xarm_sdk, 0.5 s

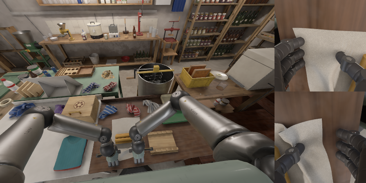R 264 -29 18, 0 -1 -100, -100 -1 0, 56, tips 0 -38 145, 23 36 147, 0 36 147, -23 36 146. L 266 136 18, -1 0 -100, 100 0 -1, 56, tips 0 37 145, 23 -36 147, 0 -36 147, -23 -35 147. Base. Camera 134 -8 816, 68 -8 -73, -11 -99 0
right.set_servo_cartesian([264.0, -29.4, 17.7, 179.9, -0.4, -89.2])
right.set_gripper_position(375)
right.move_thumb(0.0, -37.6, 144.8)
right.move_index(23.0, 35.9, 146.7)
right.move_middle(0.0, 35.8, 146.6)
right.move_ring(-23.0, 35.7, 146.5)
left.set_servo_cartesian([265.8, 135.8, 17.9, -179.6, 0.2, 90.2])
left.set_gripper_position(376)
left.move_thumb(0.0, 37.4, 144.9)
left.move_index(23.0, -35.7, 146.6)
left.move_middle(0.0, -36.1, 146.5)
left.move_ring(-23.0, -35.4, 146.6)
base.move(0.0, 0.0, 0.0)

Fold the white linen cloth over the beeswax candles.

right.set_servo_cartesian([263.8, -29.4, 14.5, 179.8, -0.4, -89.2])
right.set_gripper_position(154)
right.move_thumb(0.0, -18.5, 141.3)
right.move_index(23.0, 23.6, 145.4)
right.move_middle(0.0, 23.1, 145.3)
right.move_ring(-23.0, 23.3, 145.2)
left.set_servo_cartesian([269.7, 136.7, 14.4, -179.6, 0.2, 90.2])
left.set_gripper_position(129)
left.move_thumb(0.0, 14.7, 139.8)
left.move_index(23.0, -21.2, 144.6)
left.move_middle(0.0, -21.4, 144.6)
left.move_ring(-23.0, -21.3, 144.8)
base.move(-0.2, 0.0, 0.0)
